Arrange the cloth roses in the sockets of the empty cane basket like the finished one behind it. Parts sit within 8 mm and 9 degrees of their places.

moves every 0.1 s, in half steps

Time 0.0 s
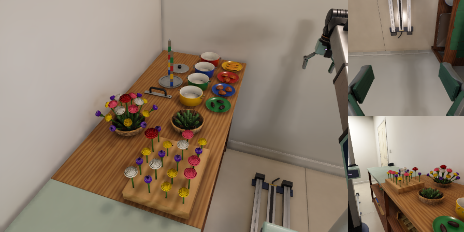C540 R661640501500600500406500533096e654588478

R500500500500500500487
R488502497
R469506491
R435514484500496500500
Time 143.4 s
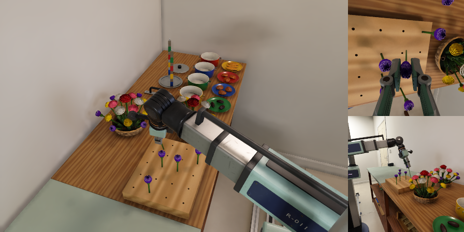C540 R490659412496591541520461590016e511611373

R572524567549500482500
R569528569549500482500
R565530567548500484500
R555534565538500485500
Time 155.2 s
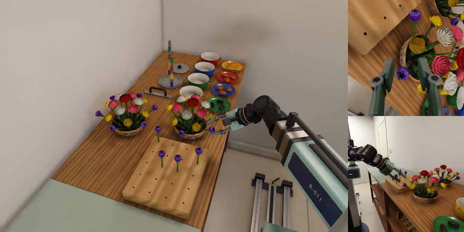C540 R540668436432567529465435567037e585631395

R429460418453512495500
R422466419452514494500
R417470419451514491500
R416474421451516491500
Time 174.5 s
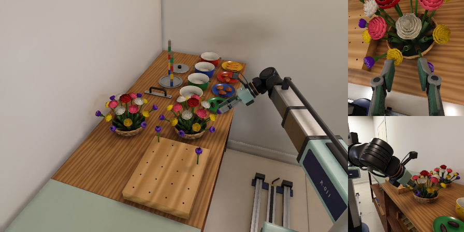C540 R555669469422562494513527595037e599631445

R432472366510502465500
R428478365511502463500
R427484364511502463500
R427486364511500463500
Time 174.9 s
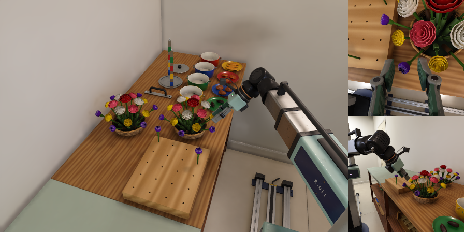C540 R544664448434576498519518597037e583621421

R427488364513500464500
R428490365513500464500
R430496365513502464500
R436510375511502470500
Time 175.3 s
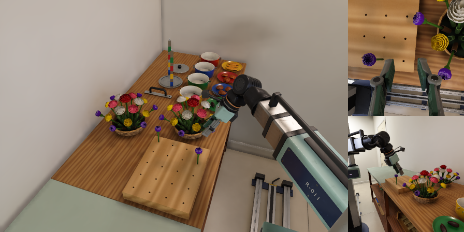C540 R532663425453588505522506597037e567615398

R444526392508502475500
R462546423503500484500
R476560453
R488562479
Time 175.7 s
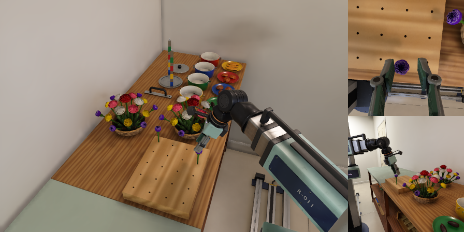C540 R524668410463593508523500597037e557618384

R495554491501500498500
R499536497
hold
hold
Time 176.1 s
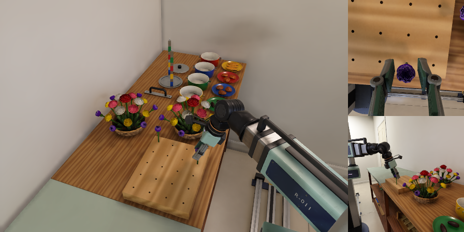C540 R524675409464593509523500597037e556623382

hold
hold
R500500500500500500478
hold
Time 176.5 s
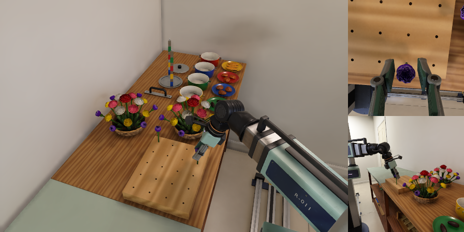C540 R524675409464593509523500597037e557623382

hold
hold
hold
hold
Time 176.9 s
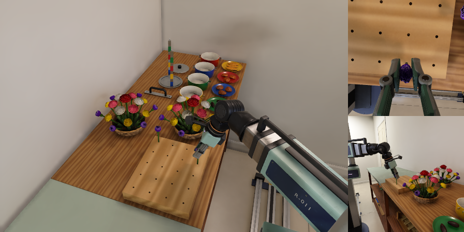C540 R524675409464593509523500597017e556623382

hold
hold
R500478500
R500454500
R501422503
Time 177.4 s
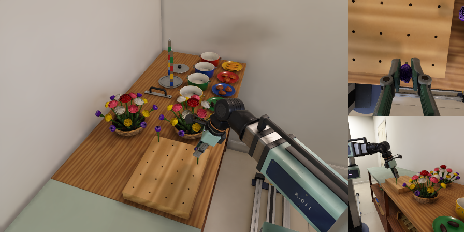C540 R524674409464593509523500597016e556621382

R504404511499500502500
R511400537495502502500
R519406565489504504500
R527418596484508505500
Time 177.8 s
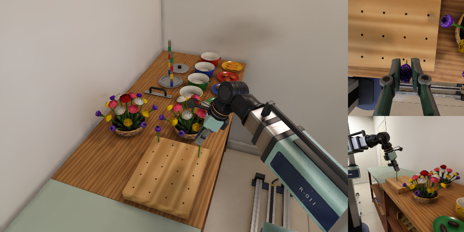C540 R525658413463593507524502597016e557610387

R533430614479512507500
R537438625474514507500
R539444630472514506500
R539448633472514506500
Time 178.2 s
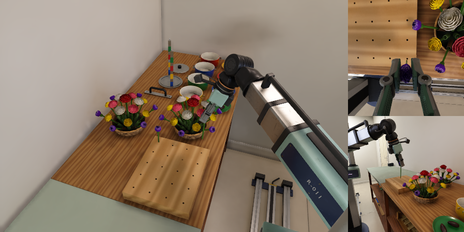C540 R530649429460592500529513595016e562601409

R539452633472514506500
R539454635472516506500
R539458635471516506500
R535464637471516506500
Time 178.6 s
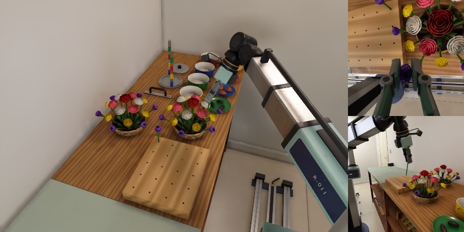C540 R536641449457590489535528589016e567595435

R533472641471514506500
R528484643471514504500
R525494644470514503500
R519506643470514503500
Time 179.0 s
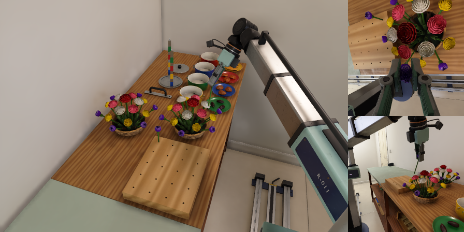C540 R541637474453585477542544579016e572593462

R513520642470512503500
R505542636470512501500
R496562627470512501500
R482584614470514501500
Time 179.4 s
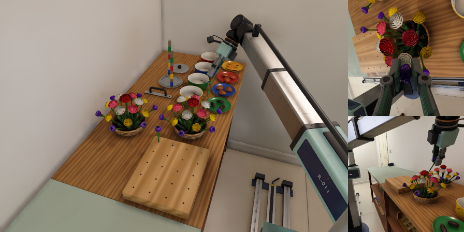C540 R542642495450580467546557568016e574600489

R472600598470512501500
R463612575473512500500
R461618552476510499500
R464606524
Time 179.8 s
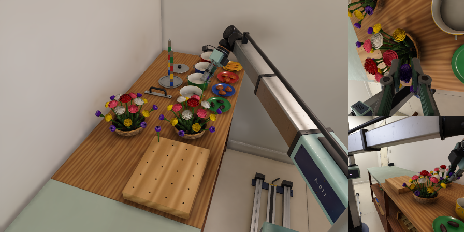C540 R537658508447574458550566556016e571617507

R470588501491504500500
R481558493496502500500
hold
hold
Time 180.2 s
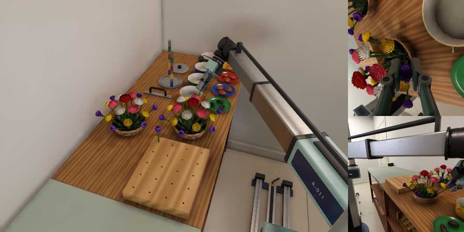C540 R534669509447572456551569552016e568628509

R498504499
hold
hold
hold
R496508489
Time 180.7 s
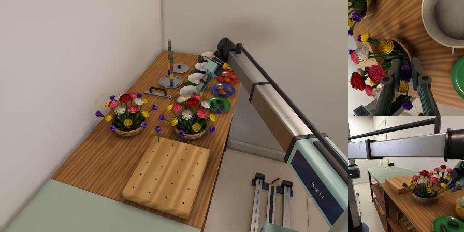C540 R533670509447572456551569552016e568628509

R493518479
R490526471
R491528469
R490528471
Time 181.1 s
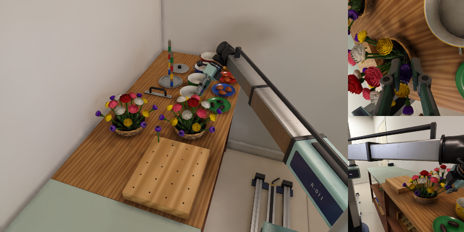C540 R532673504447572456551569552016e567631505

R490528471
R489526472
R493524474
R495516482
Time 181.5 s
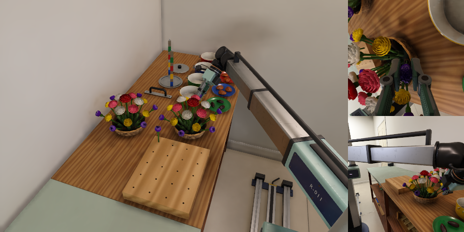C540 R531677500447572456551569552016e566635501

R496510489
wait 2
R500500500
hold
R500500500500500500521
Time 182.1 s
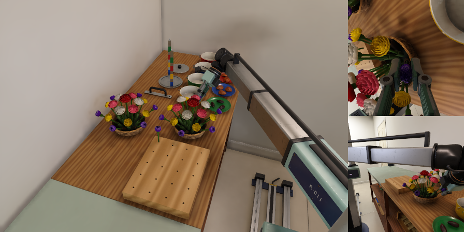C540 R530678499447572456551569552016e565636500

hold
hold
hold
R501496503
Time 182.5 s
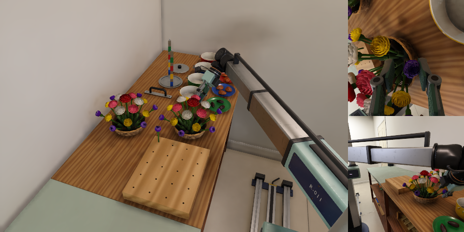C540 R530678499447572456551569552037e565636500

R505484516
R508468529
R502452528503500499500
R489438517505500498500
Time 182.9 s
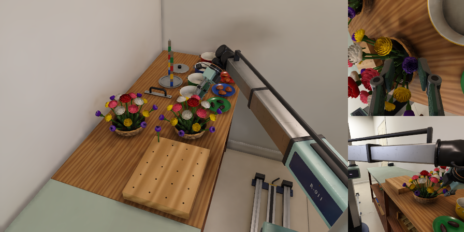C540 R531674502447573456551569552037e566633503

R465426490515500496500
R443416466522502495500
R426418437532502493500
R418422417538502492500
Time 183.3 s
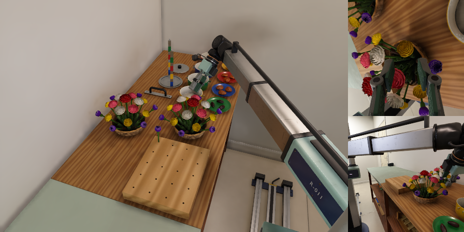C540 R526664500448577462552564557037e559619495

R416436403540502491500
R417446392541502489500
R419464384541502489500
R420480381541502489500
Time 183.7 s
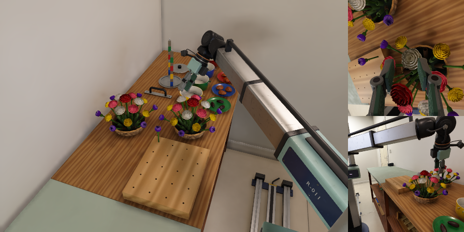C540 R511654484453586482556545569037e546607470

R422496377541500489500
R422508377541500489500
R422520377541500489500
R424530378541502489500
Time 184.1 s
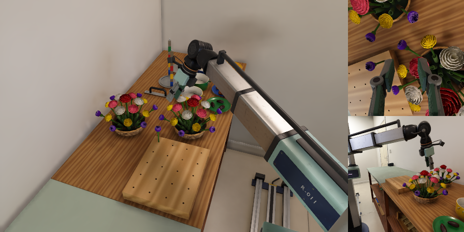C540 R499654465458591502559525577037e534605441

R426538379541502489500
R428546382538500490500
R438558398531500491500
R451570418523500494500
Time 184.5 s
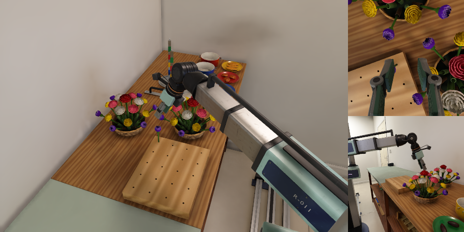C540 R489659448463591519560507580037e523612414

R469580449
R483584472
R494572490
R497556496
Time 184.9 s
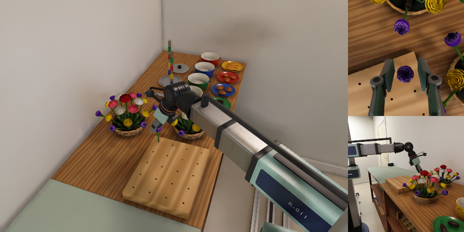C540 R484673440465590527560500580037e519622405

R500534500
hold
hold
hold
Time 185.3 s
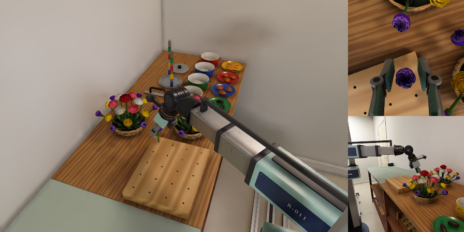C540 R484677440465590526560500580037e519626405

R500500500
hold
R500500500500500500478
hold
hold
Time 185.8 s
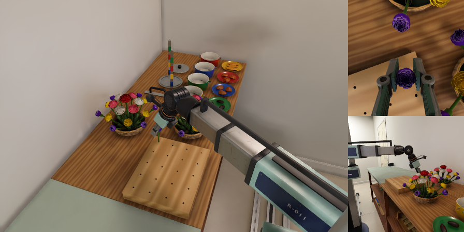C540 R484677440465590526560500580022e519626405

hold
hold
R500500500500500500495
hold
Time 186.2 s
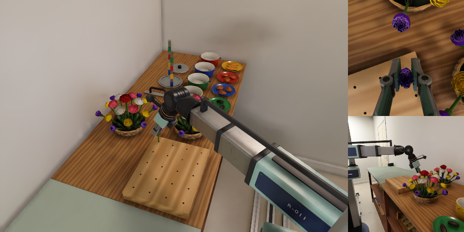C540 R484677440465590526560500580016e519626405

hold
hold
R500478500500500500493
R500452500
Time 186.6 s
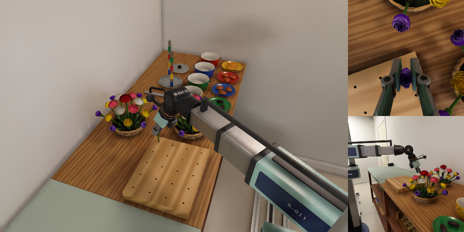C540 R484676440465590526560500580013e519626405

R501420503500500500505
R499400511498500499500
R499398538492502494500
R499408566486504487500
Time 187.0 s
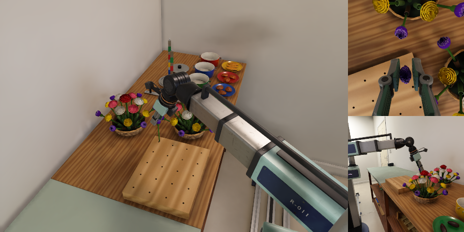C540 R484661443466591525561501580019e519614407

R500424600479506479496
R498440622473508473494
R498454635470510470500
R497464643468512469500
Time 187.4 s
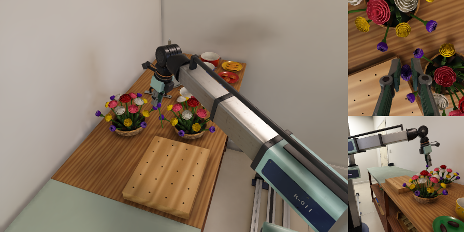C540 R484652461480597513564503577016e511602429

R496476645468512466500
R496488645468512466500
R499500647470510465500
R503514644470510465492
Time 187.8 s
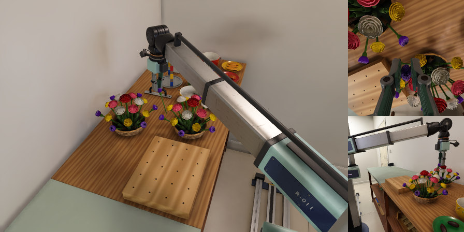C540 R483650483498600497569503572015e499597460

R514536631472510466493
R524558614474510467493
R541582585476510468500
R552600557477508469510
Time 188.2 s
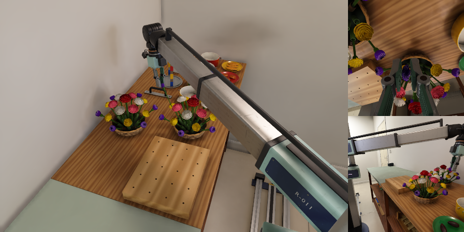C540 R486657499512598483574503568013e491604487

R555598525485504475500
R547584501490502484500
R531552491
R518528491499500497490
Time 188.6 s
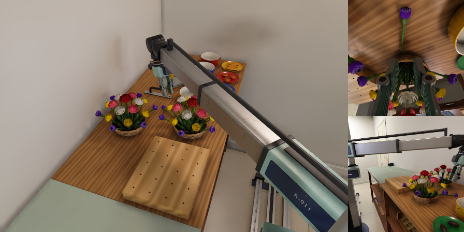C540 R494671501523594475575499566024e493618494

hold
hold
hold
R500500500
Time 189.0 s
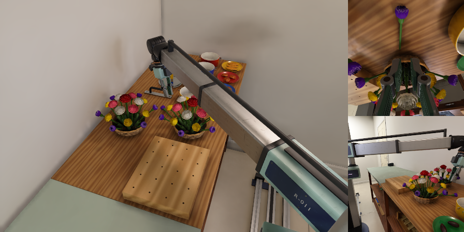C540 R494672501523594476575499566015e494619493

hold
hold
hold
hold
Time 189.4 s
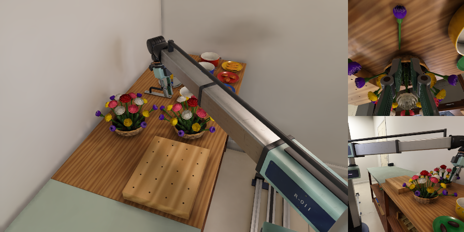C540 R494672501523594476575499566015e494619493

hold
hold
R489516508502500501522
R478536518503500504500
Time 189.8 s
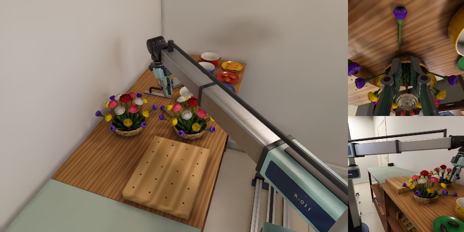C540 R494673501522594476575499566017e494619493

R462560532505502507500
R454576540509502509500
R456582539511502510500
R465582530509500509500
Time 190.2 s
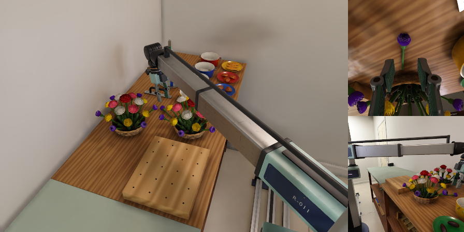C540 R488682506519596479576499565037e490627496

R481580515505500507500
R496574503
R505562494
R506548492
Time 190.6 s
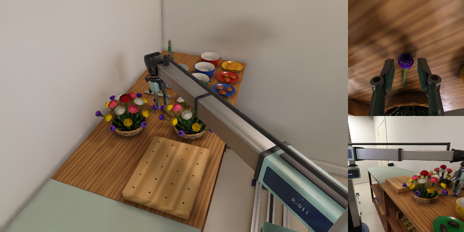C540 R486695508516597481576500565037e489638497

R505530494
hold
hold
hold
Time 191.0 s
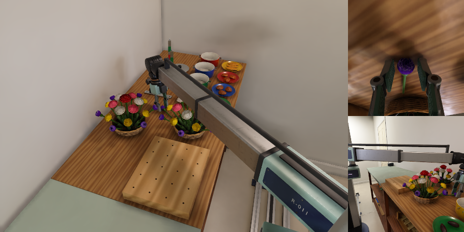C540 R487698507516597481576500565037e490641496

hold
R500500500500500500478
hold
hold
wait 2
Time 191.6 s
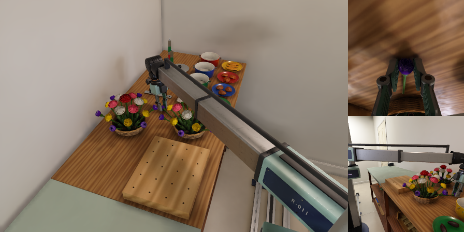C540 R487698507516597481576500565022e490641496

hold
hold
hold
hold
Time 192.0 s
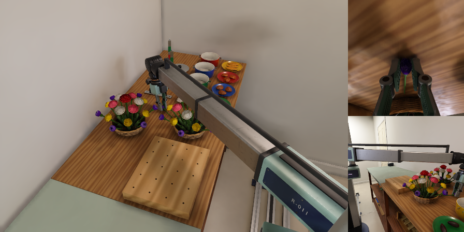C540 R487698507516597481576500565017e490641496

R500476500
R500452500502500501500
R499430502511500505500
R499422502520498510500
